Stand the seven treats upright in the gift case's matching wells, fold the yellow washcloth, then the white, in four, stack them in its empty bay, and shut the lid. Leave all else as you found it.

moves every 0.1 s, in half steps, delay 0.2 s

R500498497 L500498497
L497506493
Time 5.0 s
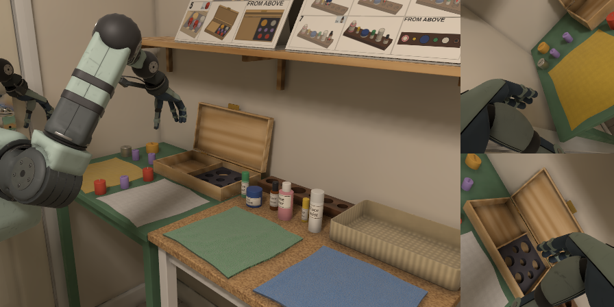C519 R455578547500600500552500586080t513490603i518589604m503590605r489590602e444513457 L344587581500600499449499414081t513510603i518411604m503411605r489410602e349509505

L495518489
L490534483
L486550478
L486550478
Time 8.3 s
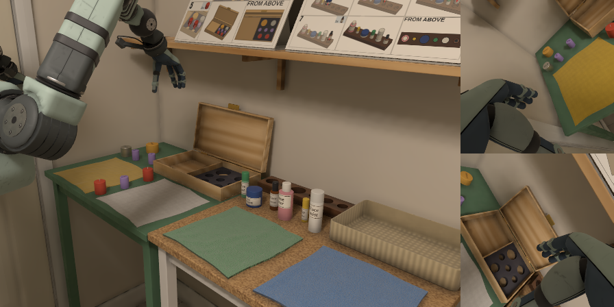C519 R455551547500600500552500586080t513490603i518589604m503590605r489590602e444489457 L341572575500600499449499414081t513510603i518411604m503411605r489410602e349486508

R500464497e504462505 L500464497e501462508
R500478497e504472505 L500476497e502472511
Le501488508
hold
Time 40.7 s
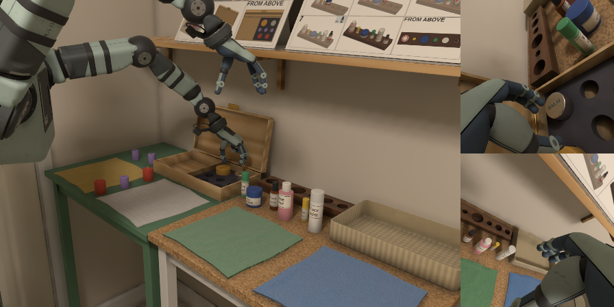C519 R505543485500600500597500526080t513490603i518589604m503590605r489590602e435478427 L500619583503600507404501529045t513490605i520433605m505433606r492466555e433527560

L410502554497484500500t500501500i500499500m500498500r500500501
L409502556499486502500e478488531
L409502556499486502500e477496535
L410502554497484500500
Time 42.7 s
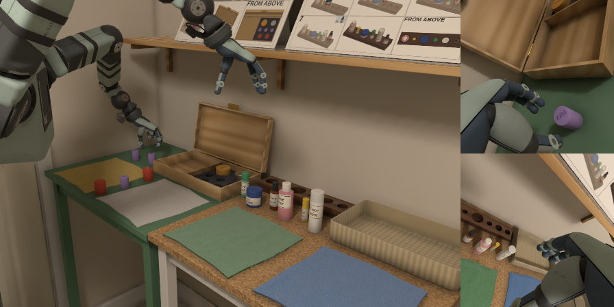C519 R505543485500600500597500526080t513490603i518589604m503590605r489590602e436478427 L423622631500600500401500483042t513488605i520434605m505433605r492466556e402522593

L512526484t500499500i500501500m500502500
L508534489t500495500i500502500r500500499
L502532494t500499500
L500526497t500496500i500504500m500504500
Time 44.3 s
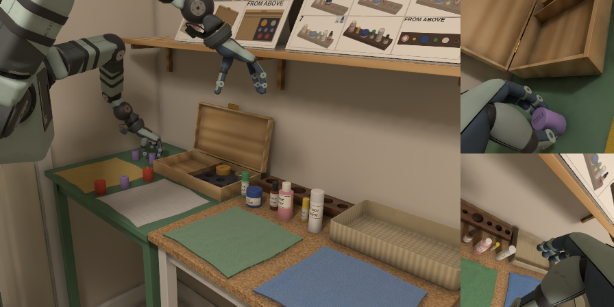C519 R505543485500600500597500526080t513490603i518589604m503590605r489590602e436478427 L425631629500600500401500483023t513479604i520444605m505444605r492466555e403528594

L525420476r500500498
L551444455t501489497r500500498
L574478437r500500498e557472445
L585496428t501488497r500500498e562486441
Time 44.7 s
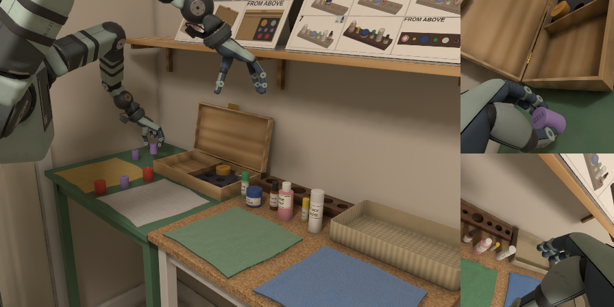C519 R505543485500600499597500526080t513490603i518589604m503590605r489590602e436478427 L428619626500600500401500483022t513478605i520444605m505444605r492466552e405517589

L587500427r500500498e558490438
L584498427t501488497r500500498
L584496427m500505498r500499498
L584496427t501487497i499507498
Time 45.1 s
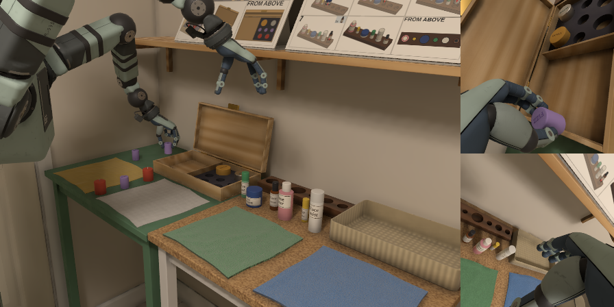C519 R505543485500600499597500526080t513490603i518589604m503590605r489590602e436478427 L445616613500600500401500483022t513478604i520444605m505444605r492466550e417512577

L584496427r500499499
L585498428500500500500r500499499
L585498428
L584498427t502486496
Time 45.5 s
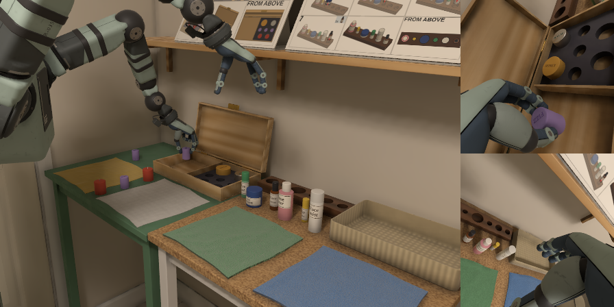C519 R505543485500600500597500526080t513490603i518589604m503590605r489590602e436478427 L463616598500600500401500483022t512478604i520444605m505444605r492465548e426510564

L583498429i499508498m500506498
L584498427
L583498429
L581498430
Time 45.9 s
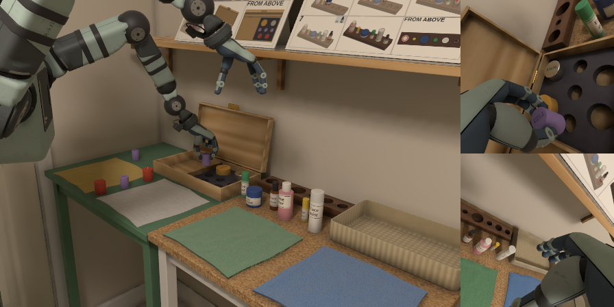C519 R505543485500600500597500526080t513490603i518589604m503590605r489590602e436478427 L481616583500600500401500483021t512478604i520444605m505444605r492464547e432511551

L577500437
L550514457498500499500
L523524477
L506520492
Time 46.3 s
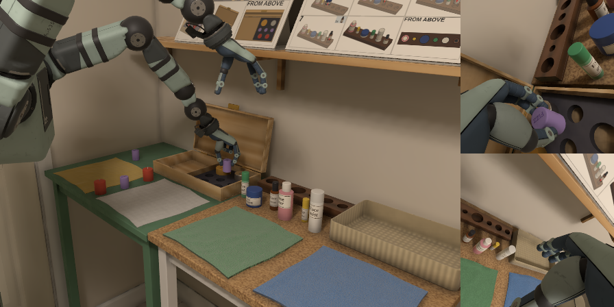C519 R505543485500600500597500526080t513490603i518589604m503590605r489590602e436478427 L499616568500600500401500483021t513478604i521444605m505444605r492464547e435515541

hold
hold
hold
hold
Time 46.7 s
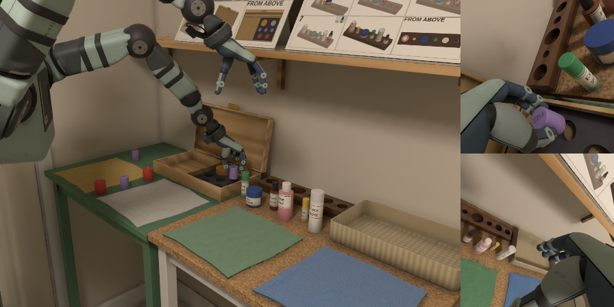C519 R505543485500600500597500526080t513490603i518589604m503590605r489590602e435478427 L502620565500600500401500483021t513478604i521444605m505444605r492464547e437519540

hold
L499498502
L498498503
hold
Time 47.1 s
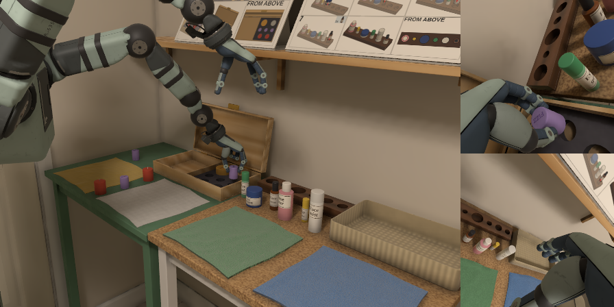C519 R505543485500600500597500526080t513490603i518589604m503590605r489590602e435478427 L502620565500600500401500483021t513478604i521444605m505444605r492464547e437519540

hold
hold
L494510498
L491520496
L492526497
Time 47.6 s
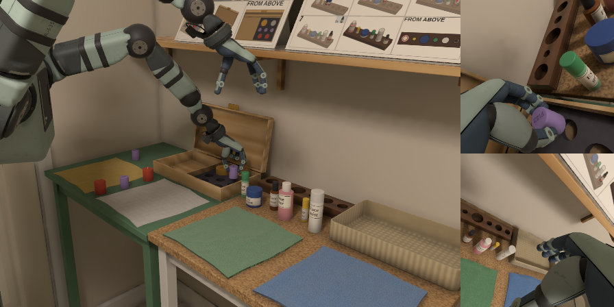C519 R505543485500600500597500526080t513490603i518589604m503590605r489590602e436478427 L502620566500600500401500483021t513478604i521444605m505444605r492464547e437519541

L496524499
L497520500
L497516498
L497516498
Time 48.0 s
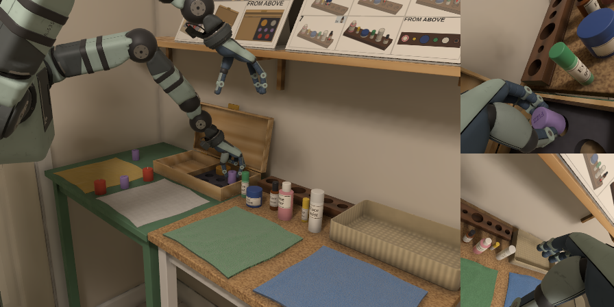C519 R505543485500600500597500526080t513490603i518589604m503590605r489590602e436478427 L501625566500600500401500483021t513478604i521444605m505444605r492464547e437523541

L498514499
L497508500
hold
hold
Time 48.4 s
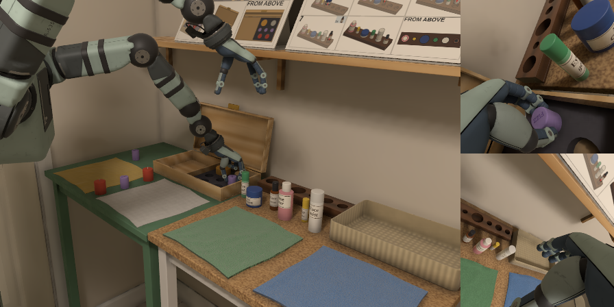C519 R505543485500600500597500526080t513490603i518589604m503590605r489590602e436478427 L501629566500600500401500483021t513478604i521444605m505444605r492464547e438526542

hold
L498498499t501493499i499504499m500503499
L498500499t500501500i500501500m500501500
Li500499500m500499500
hold
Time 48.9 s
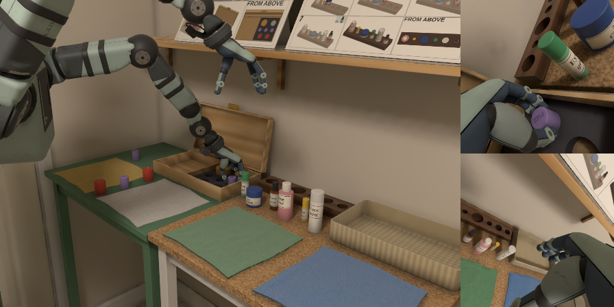C519 R505543485500600500597500526080t513490603i518589604m503590605r489590602e435478427 L501629566500600500401500483022t513478605i521444605m505444605r492464547e438526542

Lt500500499i500498500m500498500
Lt500501500
L498490499t500505500i500495500m500495500
L497478500m500495500r500501504
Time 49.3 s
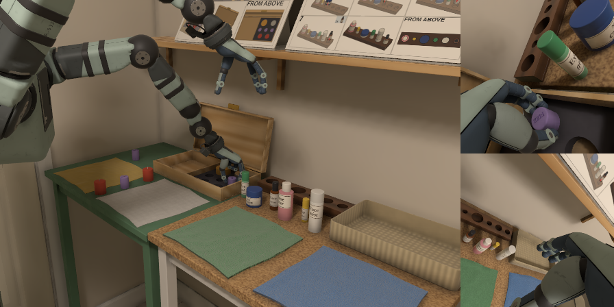C519 R505543485500600500597500526080t513490603i518589604m503590605r489590602e436478427 L501630566500600500401500483026t512480604i521442605m505442605r492464547e438526542

L497462500i499496500e496478488
L490452500500502500500t501500500i499500500m500499500r500501504e494468484
L456456500500508500500t500503500i499497500m500497500r500501504e488454496
L418470505500516500500t500504500i500496500m500496500r500501504
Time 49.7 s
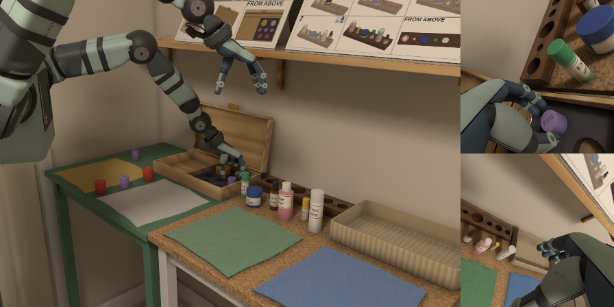C519 R505543485500600500597500526080t513490603i518589604m503590605r489590602e435478427 L501624566500600500401500483035t512484604i520437605m505437605r492465551e438523541

L395486506500520500500
L388496509500522500500
L384502508500522500500r500500501
L384504508500522500500
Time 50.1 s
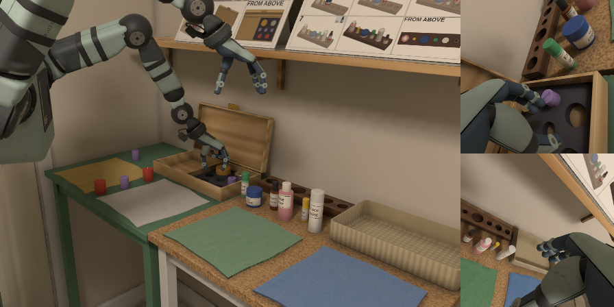C519 R505543485500600500597500526080t513490603i518589604m503590605r489590602e435478427 L484619567500600500400500495041t512487605i520434605m505434605r492466555e434513541

L384504508500522500500
L385504509500524500500
L385504509502524501500
L384504508500524503500
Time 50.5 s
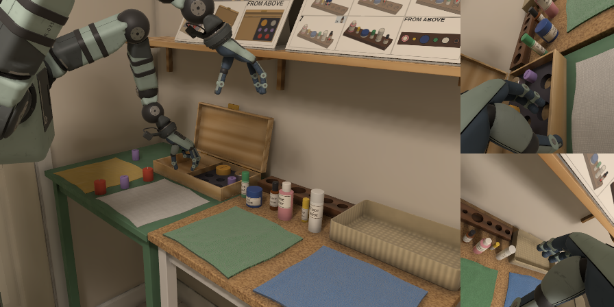C519 R505543485500600500597500526080t513490603i518589604m503590605r489590602e436478427 L459620569501600500401501511042t512488604i520434605m505433605r492466555e431510550

L384504508499524502500
L385504507500524500500
L385504507502522501500
L389504507502522501500e440514578
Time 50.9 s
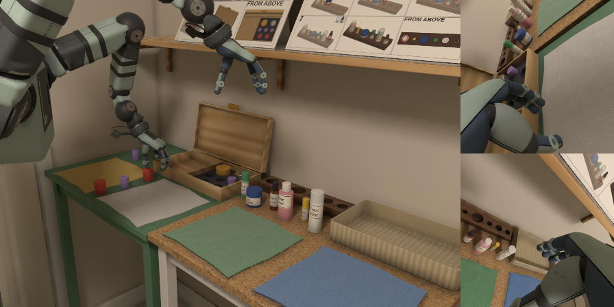C519 R505543485500600500597500526080t513490603i518589604m503590605r489590602e436478427 L435621570500600500404500527042t512488604i520434605m505433605r492466555e425512567

L413502505500518500500e443508563
L437500502500514500500
L468500500
L490500497
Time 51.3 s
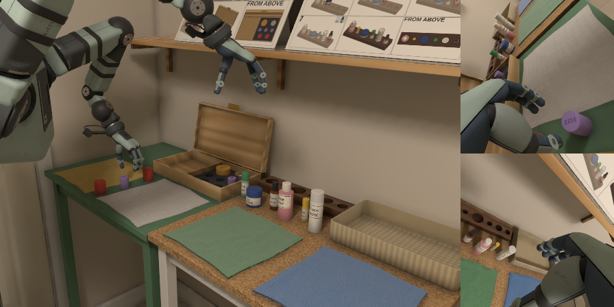C519 R505543485500600500597500526080t513490603i518589604m503590605r489590602e436478427 L415621572501600500409501540042t512488604i520434605m505433605r492466555e413515583

hold
hold
hold
hold
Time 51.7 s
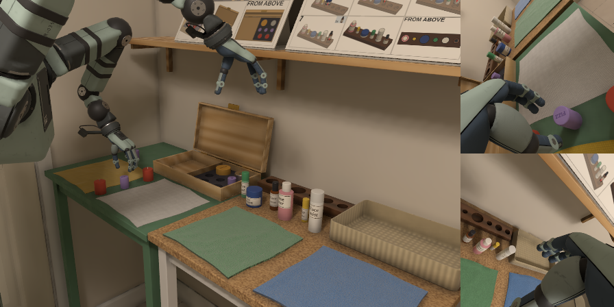C519 R505543485500600500597500526080t513490603i518589604m503590605r489590602e436478427 L413622572500600500409500542042t512488604i520434605m505433605r492466555e411516585

L500506490
L504518481t500498500i500502500m500502500
L504528481t500499500i500501500m500501500
L502534487t501494500i500503500m500502500r500500499
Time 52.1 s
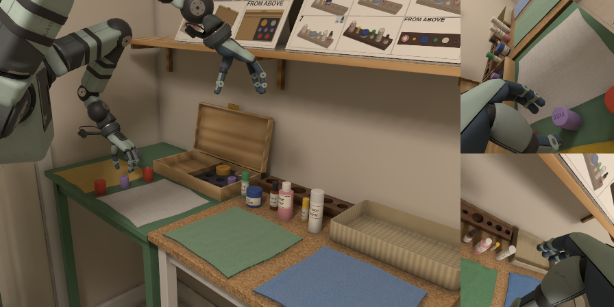C519 R505543485500600500597500526080t513490603i518589604m503590605r489590602e436478427 L413623571500600500409500542042t512488604i520434605m505433605r492466555e411517585

L500532493t500499500i500502500r500500501
L500526497t500496500i500505500m500505500r500500501
L500514497t500496500i500506500
Li500506500m500505500
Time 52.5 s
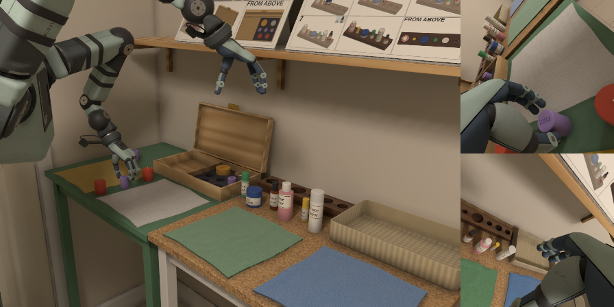C519 R505543485500600500597500526080t513490603i518589604m503590605r489590602e436478427 L414630569500600500409500542037t513485605i520436605m505435605r492466555e412523586

Lt500496500i500506500m500505500r500500499
Lt500496500i500506500m500505500
Lt500496500i500506500m500505500
Lt500501500i500501500m500505500
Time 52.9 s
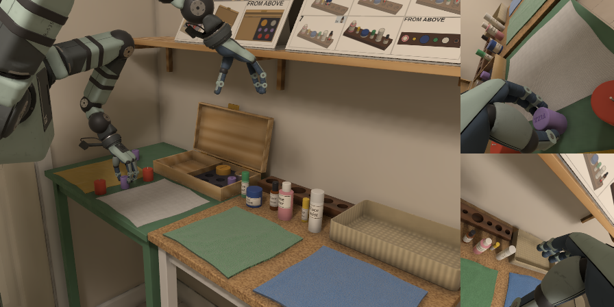C519 R505543485500600500597500526080t513490603i518589604m503590605r489590602e436478427 L414631569500600500409500542026t513481605i520443606m505442605r492466556e412525587

Lm500505500
Lm500505500
Lt500492499i499505499m500501499
Lt501487497i499507498m500502498r500500498
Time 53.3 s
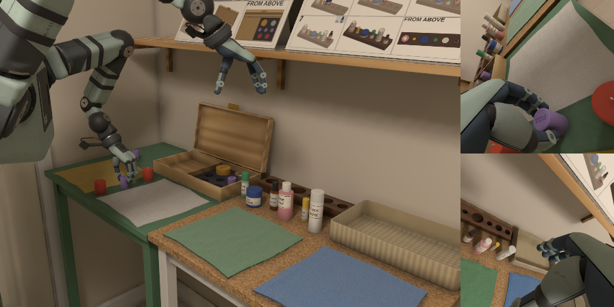C519 R505543485500600500597500526080t513490603i518589604m503590605r489590602e436478427 L414631569500600500409500542025t513482605i520444606m505447606r492466555e412525587

L498500496t500489498i499506499m500500499
Lt501490498m500502499r500500497
Lt501489498i499507498m500504499
Li499508498r500500498
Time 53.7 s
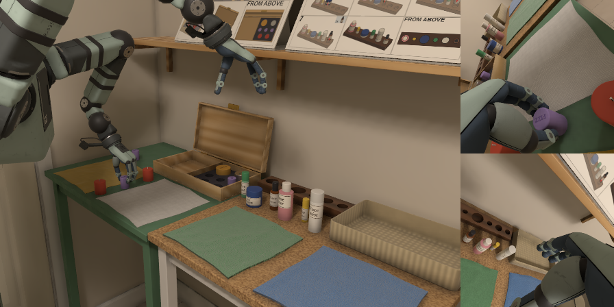C519 R505543485500600500597500526080t513490603i518589604m503590605r489590602e436478427 L414631569500600500409500542022t512480604i520445606m505446605r492466553e412525587

Lt502489498r500500498
Lr500500498
L498488499t502488497r500500498
L498466499
L510440497r500499498
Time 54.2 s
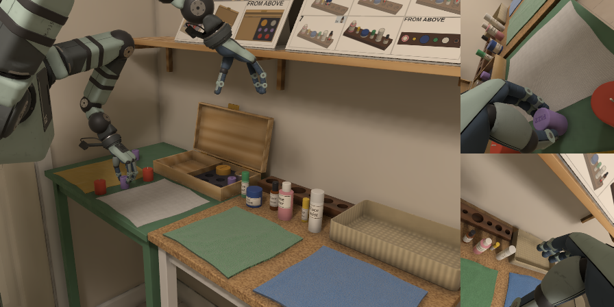C519 R505543485500600500597500526080t513490603i518589604m503590605r489590602e436478427 L414631568500600500409500542022t512480605i521446606m505447605r492466551e412525587

L526422499500498500500
L553432501500496500500
L587464505500494500500e543458430
L607490508500494500500t502489498r500499499e550484430
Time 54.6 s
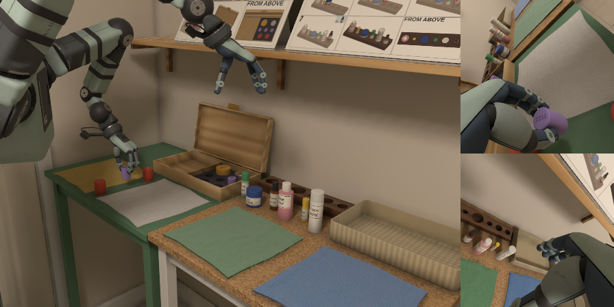C519 R505543486500600499597500526080t513490603i518589604m503590605r489590602e436478427 L416620569500600500409500542021t512480604i521445606m505447605r492465548e413514582

L615498508500494500500e545496436
L615498508500492500500t502487497i498509497m500504498e535498444
L612498508498492499500t502486497m500505498e531504453
L610496507500492497500t503484496i498510497
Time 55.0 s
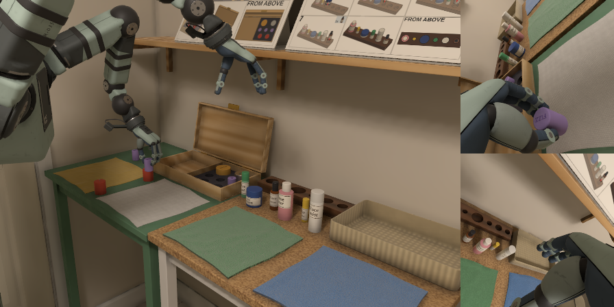C519 R505543485500600500597500526080t513490603i518589604m503590605r489590602e436478427 L437616571500600500408500538021t512480605i521445606m505447605r492464547e422507568

L610496507501492498500m500505498
L612498508501492498500
L612498508500494500500t502484496
L609498509500494500500
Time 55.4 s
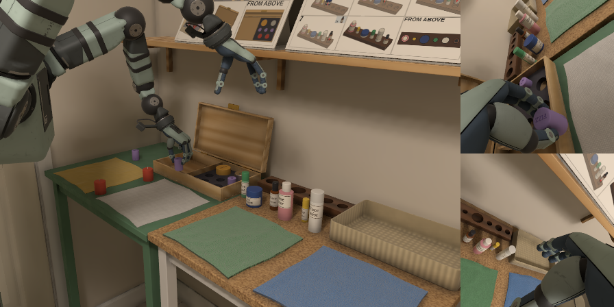C519 R505543485500600500597500526080t513490603i518589604m503590605r489590602e436478427 L461616573500600500405500533021t513480605i520446606m505447605r492464547e427509559

L609496509501492498500
L587506505501492498500
L549520503
L519524501
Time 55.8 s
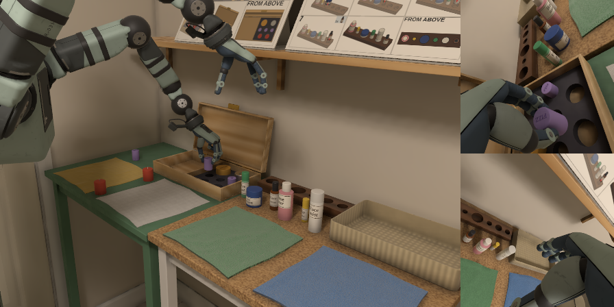C519 R505543485500600500597500526080t513490603i518589604m503590605r489590602e436478427 L485616575500600500404500528021t513480605i520445606m505447605r492464547e431515557

Lt501487497i499509498m500504499
L498502499t501489498i499508498m500503499
hold
hold
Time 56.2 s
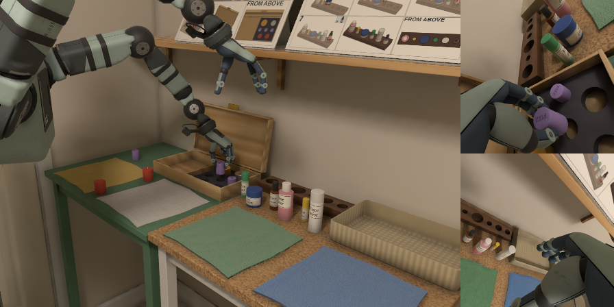C519 R505543485500600500597500526080t513490603i518589604m503590605r489590602e435478427 L492620575500600500403500526021t513480605i520445606m505447605r492464547e433521558

L498510499
L497522500
L497526500
L496524499
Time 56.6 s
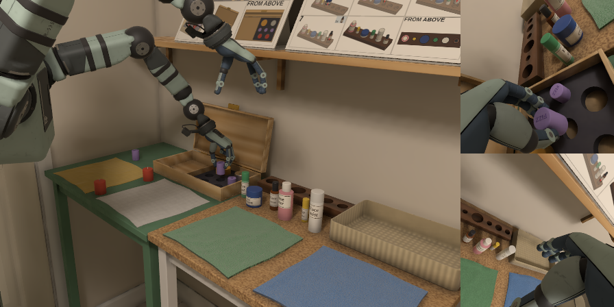C519 R505543485500600500597500526080t513490603i518589604m503590605r489590602e435478427 L492621575500600500403500526021t513480605i521445606m505447605r492464547e433522558

L497520498
L497518498
L498516499
L498514499
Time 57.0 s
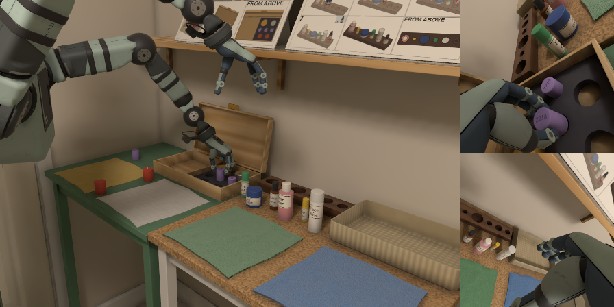C519 R505543485500600500597500526080t513490603i518589604m503590605r489590602e435478427 L492626576500600500403500526021t513480605i521445606m505447605r492464547e433526559

L498508499
hold
hold
hold
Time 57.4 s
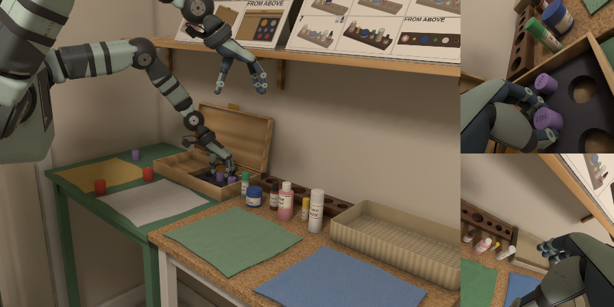C519 R505543485500600500597500526080t513490603i518589604m503590605r489590602e435478427 L492630576500600500403500526021t513480605i521445606m505447605r492464547e434529559

Lt501494499i499504499m500501499
L498500499t499500500i500501500m500501500
Lt500501500i500499500m500499500
Li500499500
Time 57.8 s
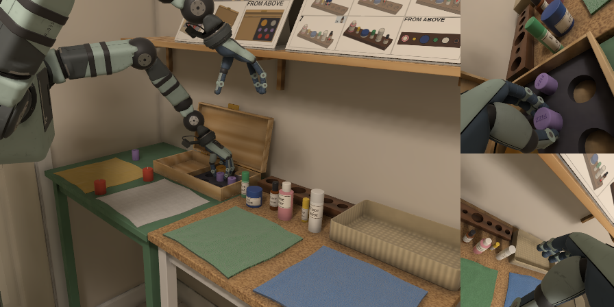C519 R505543485500600500597500526080t513490603i518589604m503590605r489590602e435478427 L492630576500600500403500526022t513480605i521445606m505447605r492464547e434529559

Lt501501500i500499500m500499500
Li500498500m500498500
L498490496t500505500i500495500m500494500
L498478496t500506499i499492499m500492500r500501504
L498462499t500504499i499494499m500493500r500502505
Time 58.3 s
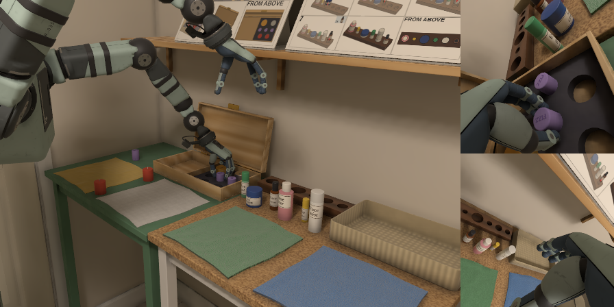C519 R505543485500600500597500526080t513490603i518589604m503590605r489590602e435478427 L492630576500600500403500526026t513482605i521443606m505445605r492464547e434529559

L492454504t500497500i499500499m500499500r500502506
L467458523500494500500t500499500i500499500m500498500r500501504
L437468544500488500500t500502500i500496500m500496500r500500503
L418484560500484500500m500495500
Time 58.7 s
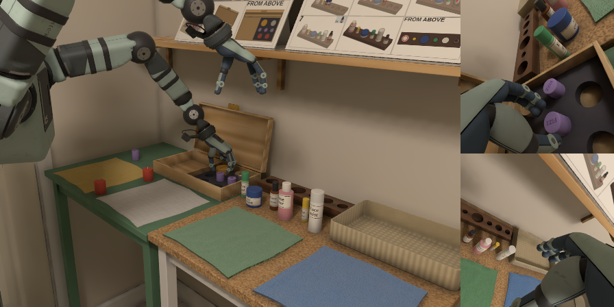C519 R505543485500600500597500526080t513490603i518589604m503590605r489590602e435478427 L492623576500600500403500526037t513486604i520437605m505438605r492466552e433524559

L410496564500482500500i500497500
L408502567500482500500t500501500r500500501
L409502566500482500500
L409502566500482500500
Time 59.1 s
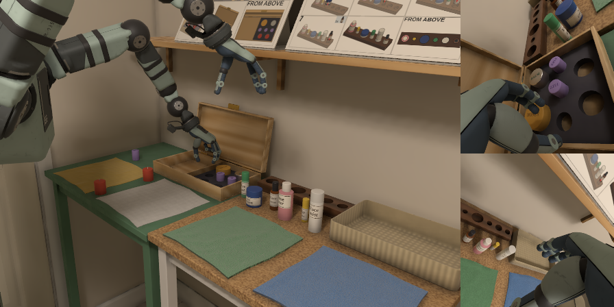C519 R505543485500600500597500526080t513490603i518589604m503590605r489590602e435478427 L476619587500600500401500515042t512488604i520434605m505434605r492466555e428516564

L410500564500482500500e469502544
L409502566500482500500e467504543
L409502566500482500500
L409502566500482500500
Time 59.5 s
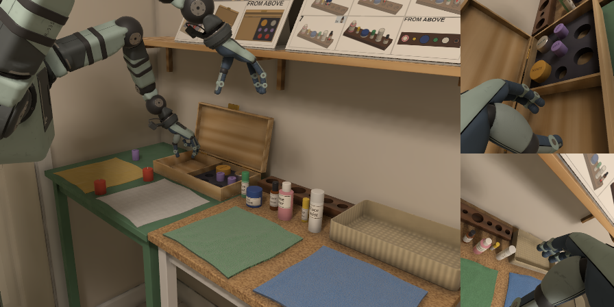C519 R505543485500600500597500526080t513490603i518589604m503590605r489590602e436478427 L458620601501600500400500502042t512488604i520434605m505433605r492466555e421515574

L409502563499482502500
L409502563499482502500
L410500564500484500500
L410500564501484498500
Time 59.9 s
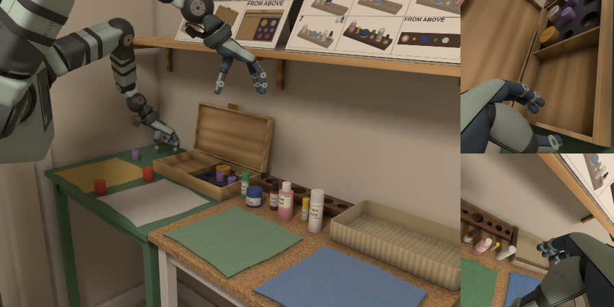C519 R505543485500600500597500526080t513490603i518589604m503590605r489590602e436478427 L439621616500600500401500489042t512488604i520434605m505433605r492466555e412516584

L409500563502482501500
L410502564502482501500
L417500559500484500500
L433500546500486500500
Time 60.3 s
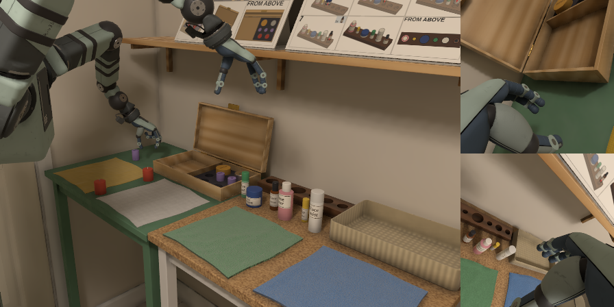C519 R505543485500600500597500526080t513490603i518589604m503590605r489590602e436478427 L420622630500600500403500476042t512488604i520434605m505433605r492466555e400519593

L452500532500490500500
L475498514
hold
hold
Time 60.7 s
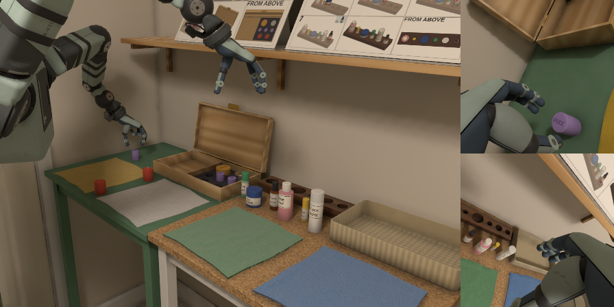C519 R505543485500600500596500526080t513490603i518589604m503590605r489590602e436478427 L406622640500600500406500467042t512488604i520434605m505433605r492466555e390522599

hold
L498498499
hold
L503502495
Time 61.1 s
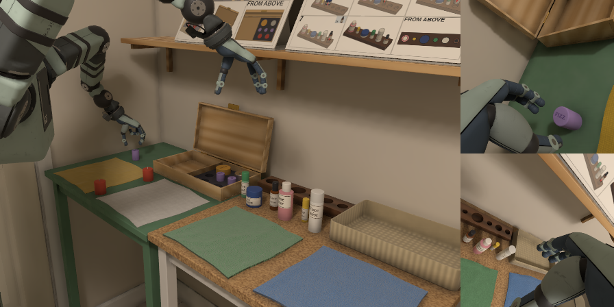C519 R505543485500600500597500526080t513490603i518589604m503590605r489590602e436478427 L405622641500600500406500466042t512488604i520434605m505433605r492466555e389522599

L511510488
L515522486t500496500i500504500m500504500
L511532488i500502500m500502500
L506534492t501491499i500504499m500504499r500500498
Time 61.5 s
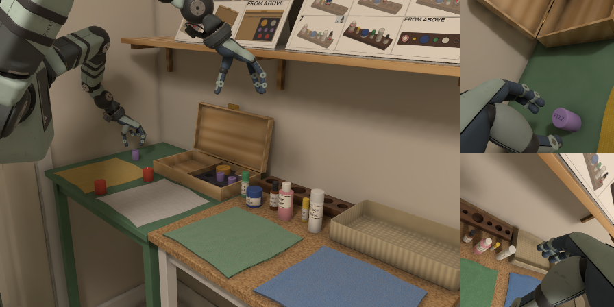C519 R505543485500600500597500526080t513490603i518589604m503590605r489590602e436478427 L406623640500600499406500467042t512488604i520434605m505433605r492466555e390523599

L501530496t500498500i500502500m500502500r499500500
L498520499t500496500i500505500m500505500r500500501
Lt500497500r500500501
Li500505500m500505500
